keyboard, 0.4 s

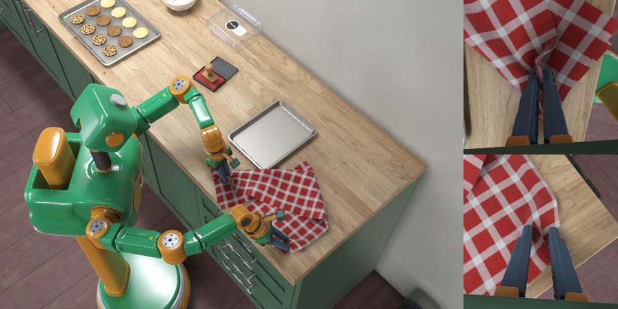R 129 1511 688, 58 82 2, 3 1 -100, 20. L -51 1508 922, 16 99 -4, -63 7 -77, 4. Camera 2439, -2 83 56, 100 2 0

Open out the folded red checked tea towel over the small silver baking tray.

R> a2 s1 x8 L> r1 z2
